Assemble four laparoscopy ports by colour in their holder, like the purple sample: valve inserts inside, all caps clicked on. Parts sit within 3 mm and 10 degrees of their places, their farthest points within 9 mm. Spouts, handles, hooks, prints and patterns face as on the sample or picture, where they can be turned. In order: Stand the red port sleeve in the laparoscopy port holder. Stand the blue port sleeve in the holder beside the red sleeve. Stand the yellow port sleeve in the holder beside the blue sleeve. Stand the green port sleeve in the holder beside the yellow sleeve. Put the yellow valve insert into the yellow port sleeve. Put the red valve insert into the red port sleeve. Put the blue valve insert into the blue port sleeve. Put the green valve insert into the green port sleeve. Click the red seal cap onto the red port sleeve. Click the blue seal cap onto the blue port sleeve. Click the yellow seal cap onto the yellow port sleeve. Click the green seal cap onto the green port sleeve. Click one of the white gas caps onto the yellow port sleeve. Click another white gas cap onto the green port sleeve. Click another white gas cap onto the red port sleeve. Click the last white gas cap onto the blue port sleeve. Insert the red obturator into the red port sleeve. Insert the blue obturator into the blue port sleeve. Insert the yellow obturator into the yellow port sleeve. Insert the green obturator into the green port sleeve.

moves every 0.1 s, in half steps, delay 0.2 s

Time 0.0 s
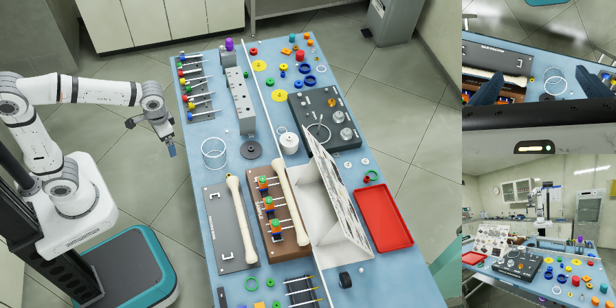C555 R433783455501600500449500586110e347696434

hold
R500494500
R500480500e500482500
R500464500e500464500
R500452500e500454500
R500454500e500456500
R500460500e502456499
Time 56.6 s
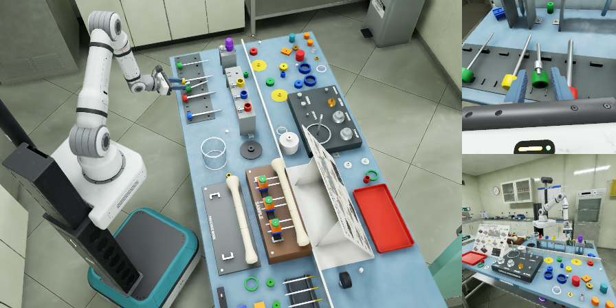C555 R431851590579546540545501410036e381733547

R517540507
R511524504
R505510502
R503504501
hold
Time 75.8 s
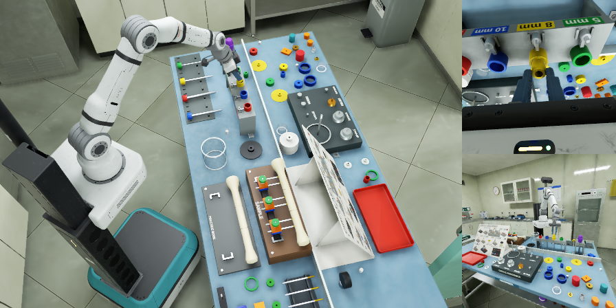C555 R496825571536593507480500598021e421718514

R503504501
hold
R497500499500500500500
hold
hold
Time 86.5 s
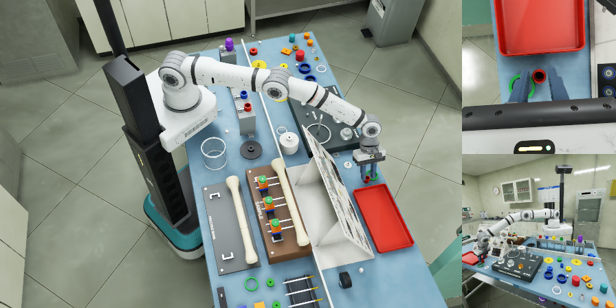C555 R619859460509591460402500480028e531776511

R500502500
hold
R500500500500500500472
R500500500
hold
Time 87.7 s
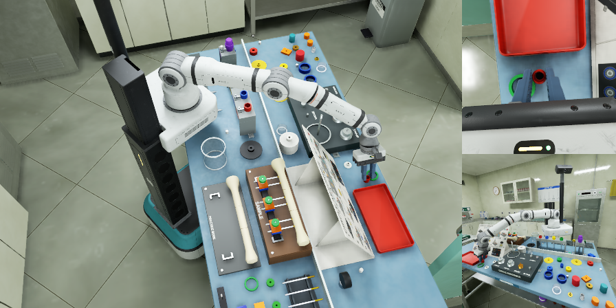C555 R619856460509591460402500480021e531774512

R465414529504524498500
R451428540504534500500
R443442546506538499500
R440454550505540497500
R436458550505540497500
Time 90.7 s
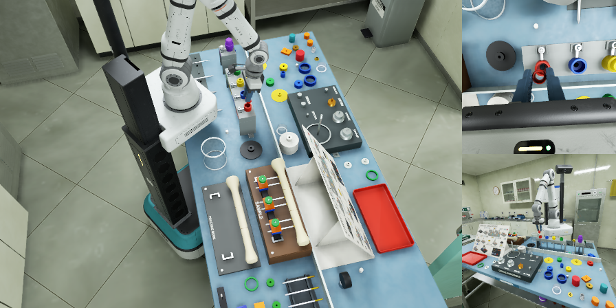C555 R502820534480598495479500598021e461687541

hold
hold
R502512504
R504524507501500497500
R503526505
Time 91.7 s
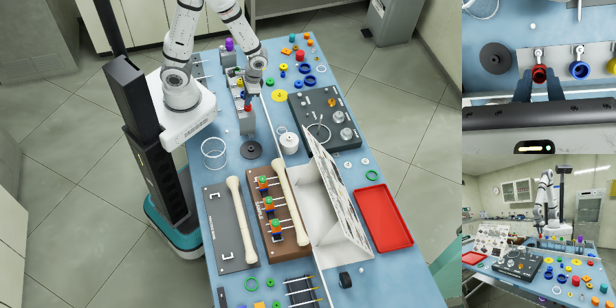C555 R501825535478598495480500598021e467689541

R505504502496500518500
R505506502496500518500
R504504500497500513500
hold
hold
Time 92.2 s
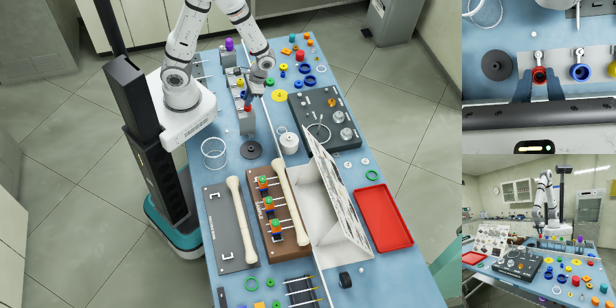C555 R502826535465593492480500598021e475692541

hold
R501506502500500504500
R503512501498500510500
R503514501
R502512499
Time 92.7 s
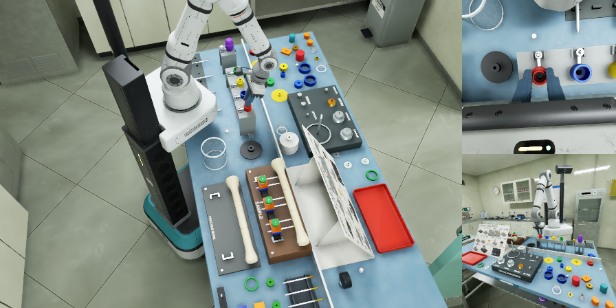C555 R502828535462592492480500598021e479693542

R497508499500500500500
R500504500500500500510
R501502502
R500502500
hold
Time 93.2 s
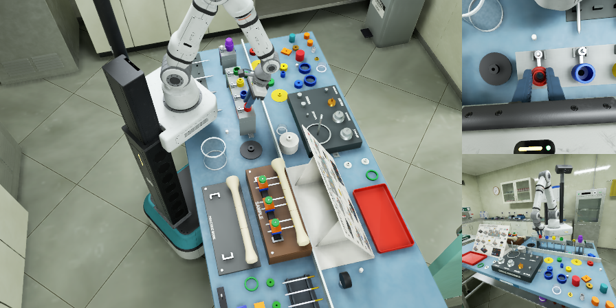C555 R503830535461592492480500598027e481695542

hold
hold
R504484503
R509472504
R518472518501500497500
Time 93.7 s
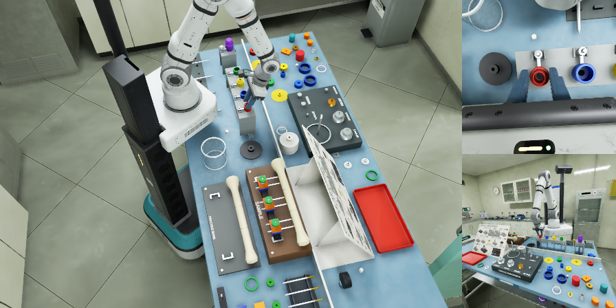C555 R502830535461592492480500598031e482695542

R524484535502500495500
R536502558503500492500
R545518576502500490497
R551528589503500487500
R555530593504500485500
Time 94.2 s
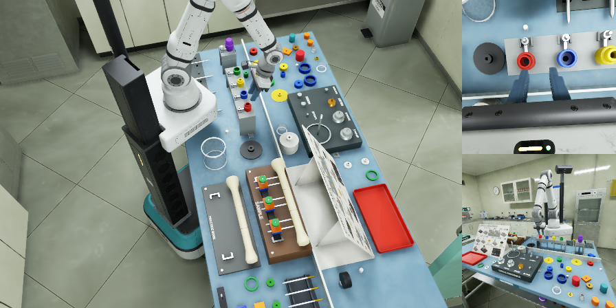C555 R510826546466594492479500598031e480694547

R555528593505502484500
R555528593505502484500
R555530593504500485500
R555530593504500485500
R554528594505500484500
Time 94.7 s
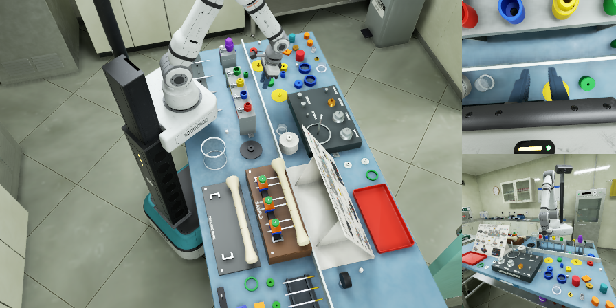C555 R524834570478597495480500598028e488700559

R555528593505500484500
R555528593504500485500
R556528595504502485500
R555528593505502484500
R551530589504500485500
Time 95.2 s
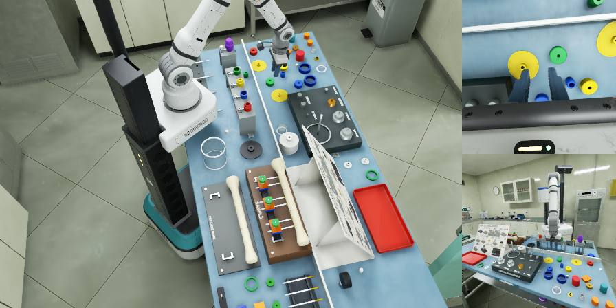C555 R538841594491600498480500598028e495708572

R542536571503500487500
R529542550502500490500
R517538525
R507528510
R501514502502500499500
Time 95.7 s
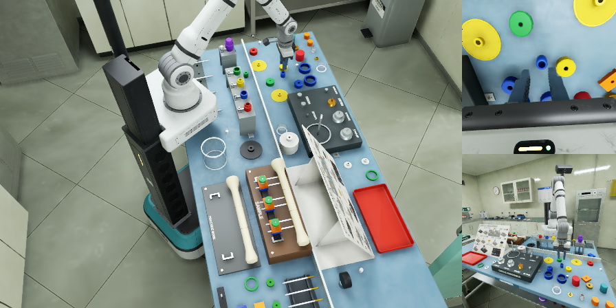C555 R548850610500600499480501598028e500718582

hold
hold
hold
R500510500
R497522499
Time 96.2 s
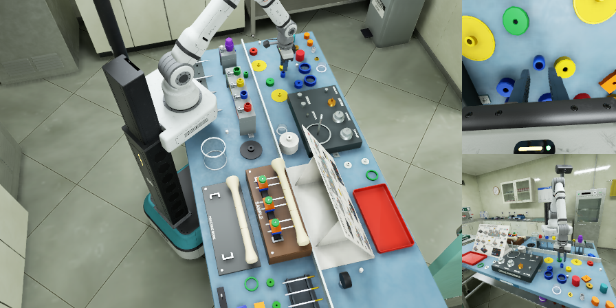C555 R548852611500600500480500598028e501719582

R497534499
R498538501
R500532500
R500520500
hold
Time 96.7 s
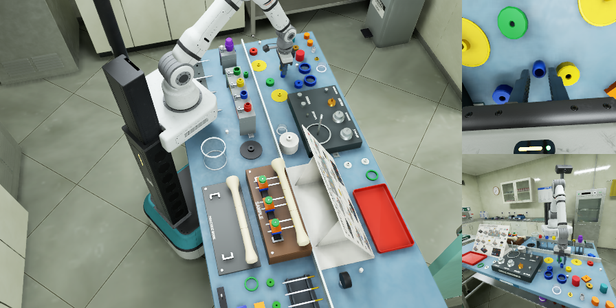C555 R548860611500600500480500598028e504724585

R500502500
R500500500500500500472
R500502500
hold
hold
R500500500
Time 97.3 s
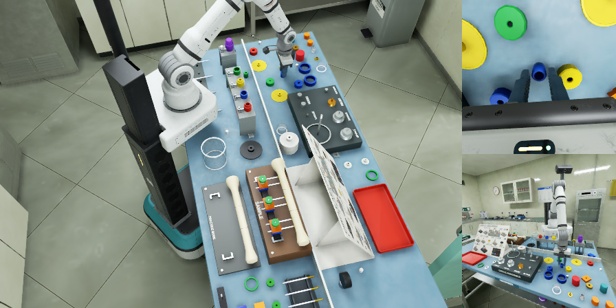C555 R548861611500600500480500598023e505725585

hold
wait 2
R500484500
R499464498
R498436492
R496418482500502500500
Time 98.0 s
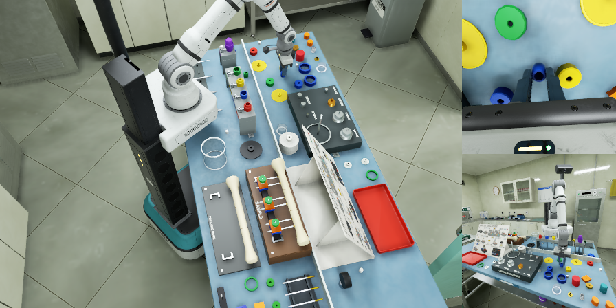C555 R548859611500600500480500598021e505724585

R489410461500506500500
R483416439500510500500
R480430419500514500500
R477442409498514501500
R474454403498514501500
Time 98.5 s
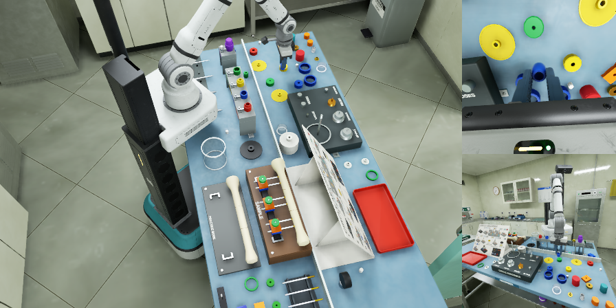C555 R544838599501600501487499599021e493707572

R473460402498516501500
R472464398500516500500
R473468397500516500500
R473472397498516501500
R473474397498516501500
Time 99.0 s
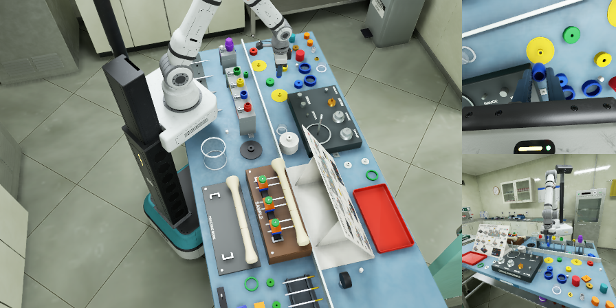C555 R538827573501600501500499600021e482696557

R472476395498516501500
R472478394498516501500
R473480393498516501500
R474482394500518500500
R473484393500518500500
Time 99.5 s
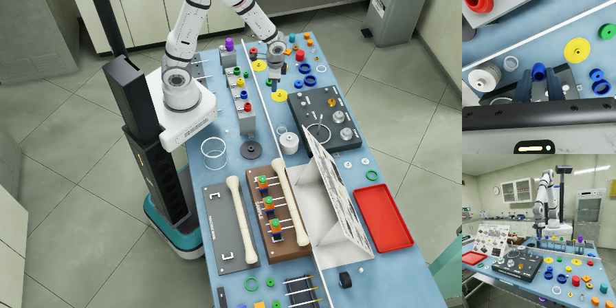C555 R530821546501600500515500599021e472691544

R472486395498516501500
R477488404498514501500
R480490419498512501500
R487494442498510501500
R491496464
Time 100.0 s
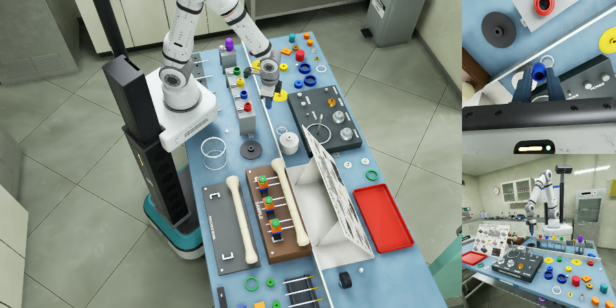C555 R524818522501600501528499596021e466688535

R496498484
hold
hold
hold
B498500501
B493500505
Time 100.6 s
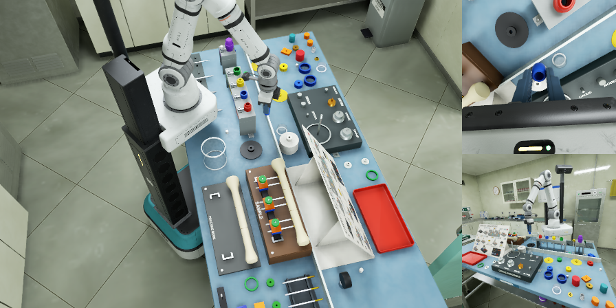C555 R522817517500600500530500595021e465688534

B485500510
B477500518
B470499526
B463499533
R501500502 B456499539
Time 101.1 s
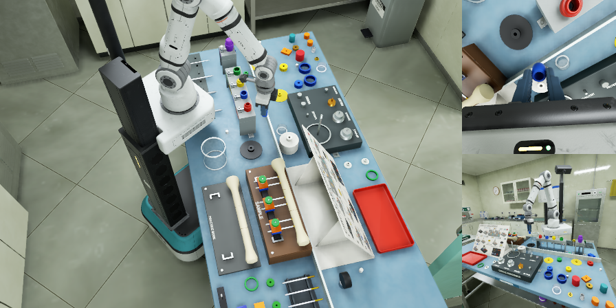C555 R518817513500600500529500596021e459688529

B451498544
B447498548
B444498553
B443497555
B444496555
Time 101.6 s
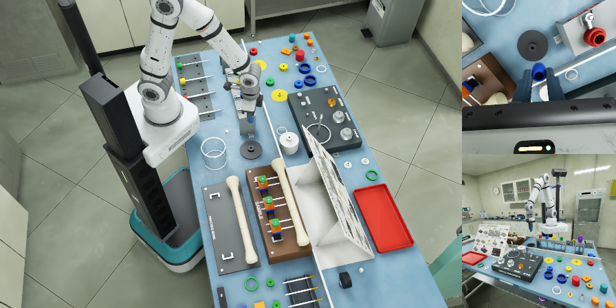C555 R504817507500600500521500598021e445688518

B445496555
B448495551
B452495546
B457495541
B463494532
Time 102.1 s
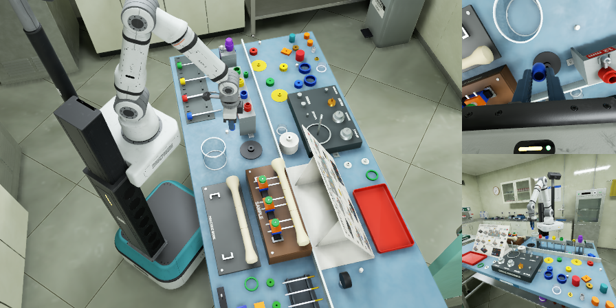C555 R485817497500600500505500600021e423688498

B469494523
R502500499 B477494513
B485493502
hold
B502493498
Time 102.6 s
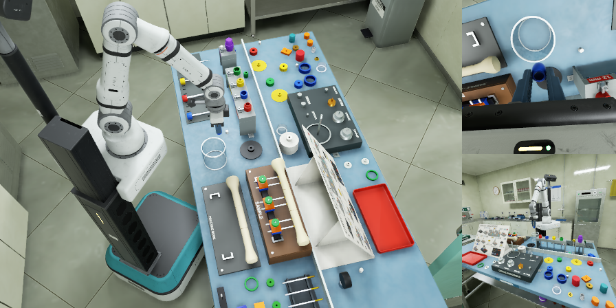C555 R474817494500600500495500600021e414688489

B511493504
B520493516
R501502502 B529495531
B536496546
R500500504 B543498561
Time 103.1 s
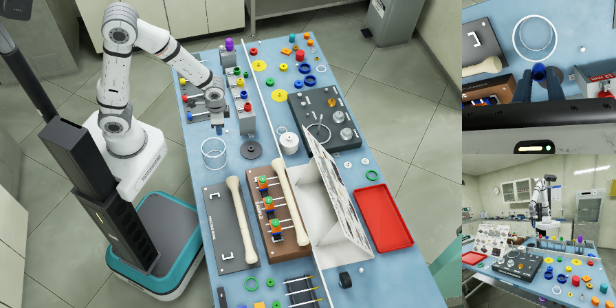C555 R477817496500600500496500600021e418688494

B548499573
B552501581
B555503585
R500500500 B557505587
B557506584
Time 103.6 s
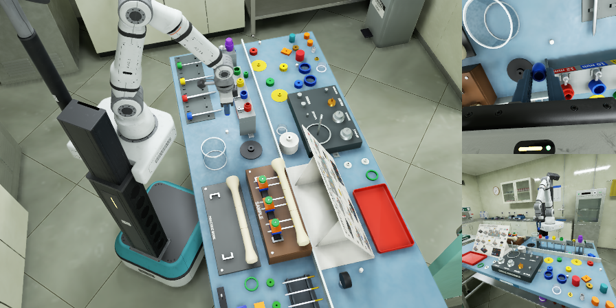C555 R484817526500600500487500599021e425688520

B553506579
B549507573
B545509561
B538509549
B529509536
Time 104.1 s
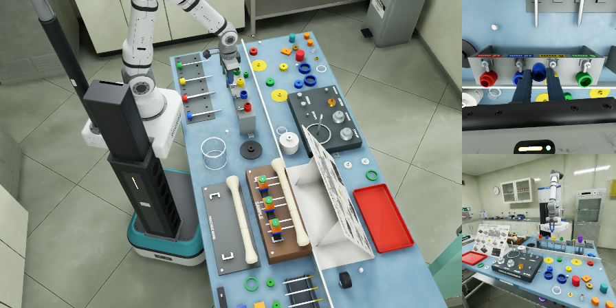C555 R486817569500600500468500595021e429688552

R502500495 B520510519
B512511502
R500500496
hold
hold
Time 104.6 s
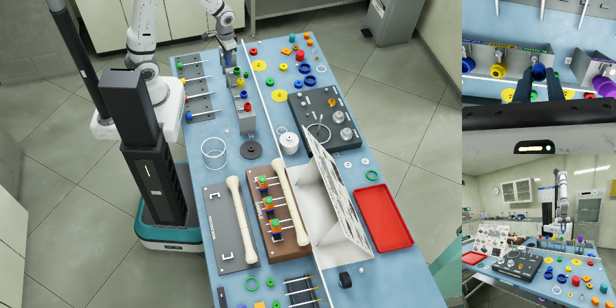C555 R483817590500600500458500591021e429688564

hold
hold
hold
hold
hold
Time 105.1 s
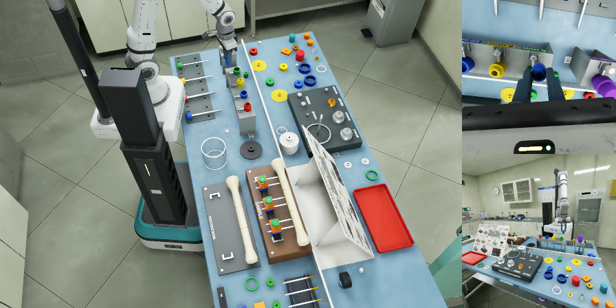C555 R484818590500600500459500591021e429688564

hold
hold
R505500488501502497500 B500500500
R513500471502504495500
R522500454503508492500
R530500434502512490500
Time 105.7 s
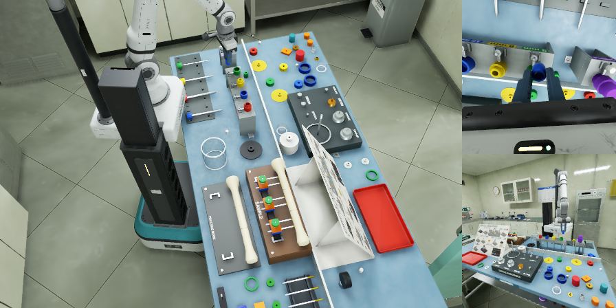C555 R484818589501600500459500591021e429688564

R536498415503516487500
R540500411504516487500
R543500407504516485500
R543500407504516485500
R537506421503514487500
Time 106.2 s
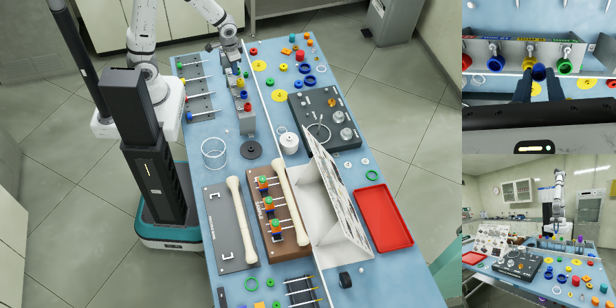C555 R492818572510599503469500595021e429688557

R528512439502512490500
R517518462501506493500
R507518483500502496500
R502512495
hold
